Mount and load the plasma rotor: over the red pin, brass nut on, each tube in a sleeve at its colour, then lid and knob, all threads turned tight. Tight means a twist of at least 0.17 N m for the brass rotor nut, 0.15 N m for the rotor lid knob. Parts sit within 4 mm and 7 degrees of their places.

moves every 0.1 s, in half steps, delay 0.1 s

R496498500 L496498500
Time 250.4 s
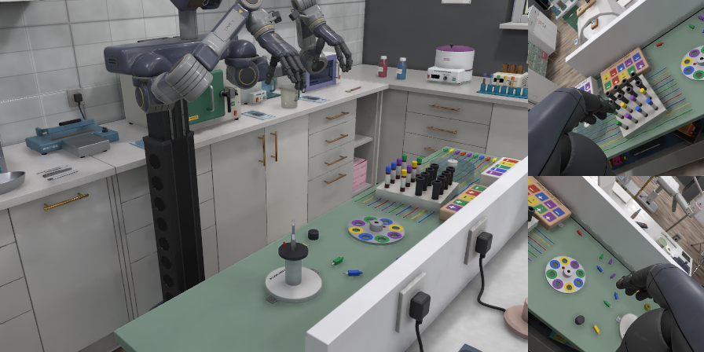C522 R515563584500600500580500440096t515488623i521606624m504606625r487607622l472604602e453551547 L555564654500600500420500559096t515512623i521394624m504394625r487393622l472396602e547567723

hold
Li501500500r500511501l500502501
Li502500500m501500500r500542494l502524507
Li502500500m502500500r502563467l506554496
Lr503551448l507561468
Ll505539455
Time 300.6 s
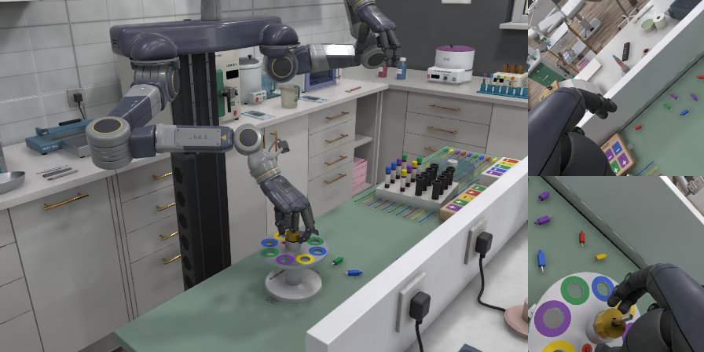C522 R515631491499600500588501453042t515518625i523575625m506575625r490540566l478539559e413573496 L573546571500600500440500580096t515512623i523394624m506394625r490460567l479461560e586549640

R498496498502428498500
R500498498500430498500
R500496500500430498500
R498498502500428500500e528520499
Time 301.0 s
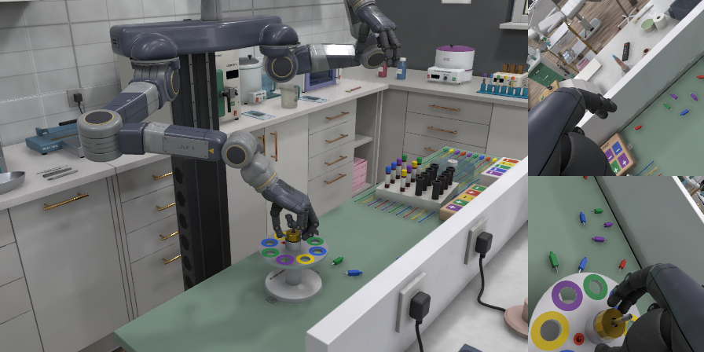C522 R515631490500600500600500505042t515518625i523575625m506575625r490540566l478539559e412573497 L573546571500600500440500580096t515512623i523394624m506394625r490460567l479461560e586549640

R498500502500424500500e542510495
R500498502500414500500
R500498502500404500500e584504494
R500498502500400500500
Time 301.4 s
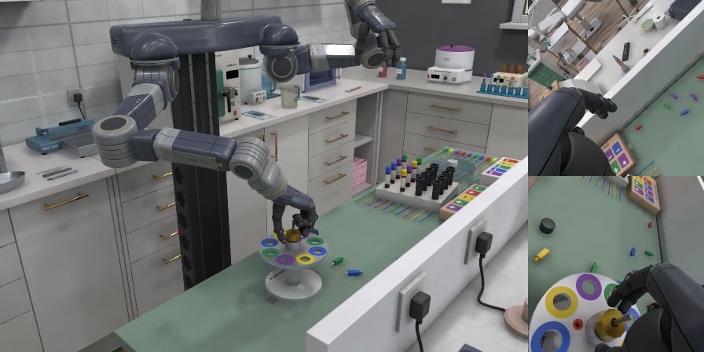C522 R515631490499600500576501565042t515518625i523575625m506575625r490540566l478539559e425575495 L573546571500600500440500580096t515512623i523394624m506394625r490460567l479461560e586549640

R500496502500400500500e611486504
R498498502500400500500
R496500502500402500500t500504500i500497500m500497501e622472521
R496498502500420500500t500506500i500495500m500496501
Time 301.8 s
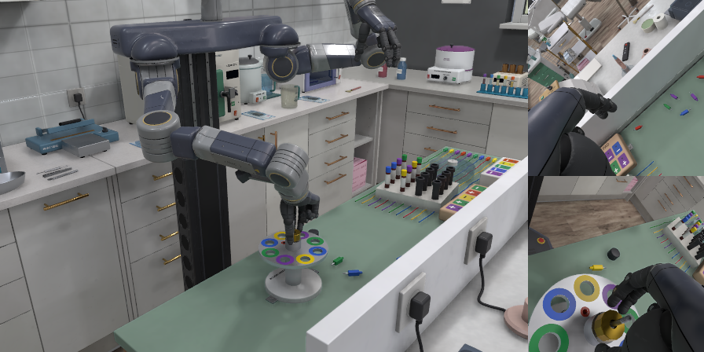C522 R515631490500600501510499599041t515519625i523575625m506574625r490540566l478539559e449571498 L574547571500600500440500580096t515512623i523394624m506394625r490460567l479461560e586549640

R496496500498444500500i500495500m500495500
R496498499498470500500t500505500i500495500m500494500
R496500500t500500499i500495500m500494500
Ri500495500m500495500
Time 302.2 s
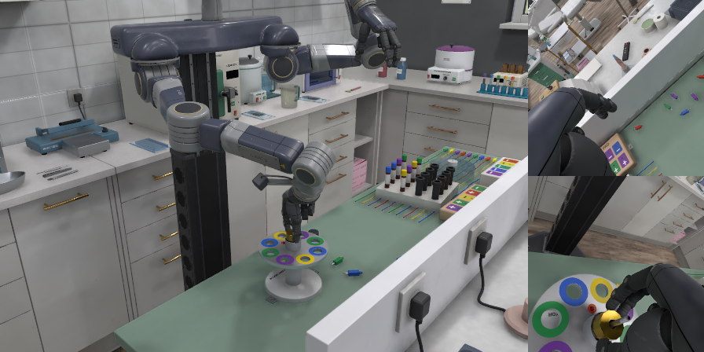C522 R515630490500600500484500599029t515524625i523568625m506567626r490540566l478539559e458569501 L574546571500600500440500580096t515512623i523394624m506394625r490460567l479461560e586549641

Rt500499500i500495500m500494500
Rt500505499i500497499m500497498
Rt501522495i499490497m500490496r500500498l501500498
R496500499498512500500t503536486i498483493m499483491r500500497
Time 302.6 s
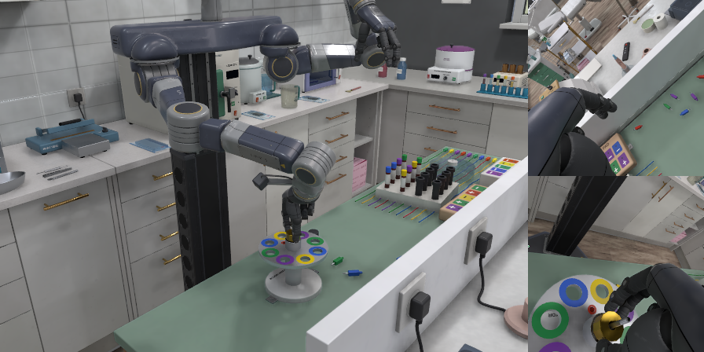C522 R515631490500600500484500599026t515524624i524565625m506564625r490540566l479539559e458569501 L574546571500600500440500580096t515512623i523394624m506394625r490460567l479461560e586549641

R496500499500536500500t505541482i497480492m499480490l501500497
R494500501500560500500t506540482i497478492m499478490r500500497
R494500501498582500500m499479490r500500497l501500497e408514475
R494500501500596500500
